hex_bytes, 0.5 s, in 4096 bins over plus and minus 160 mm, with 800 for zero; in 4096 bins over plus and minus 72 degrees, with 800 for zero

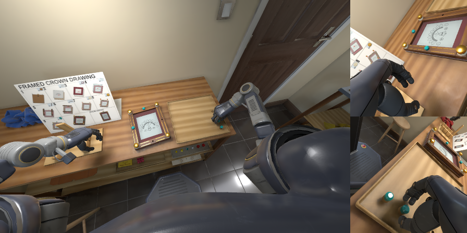R 279 639 380, 0 100 -1, -94 0 -33, 29, tips 15 24 124, 24 69 126, 6 69 126, -10 40 66, -21 39 59. L -380 537 192, 0 100 0, -30 0 -96, 34, tips 15 -22 124, 24 -71 126, 6 -71 125, -10 -40 66, -21 -39 60. Base. Head -13 57. Camera 1469, 0 84 54, 100 0 0

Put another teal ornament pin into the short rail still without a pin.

800800800800800800E5980184480080178980080079C7FB800800800800800800800800800800800800A3E800800800800800800800800800800800800800800800800800800800800
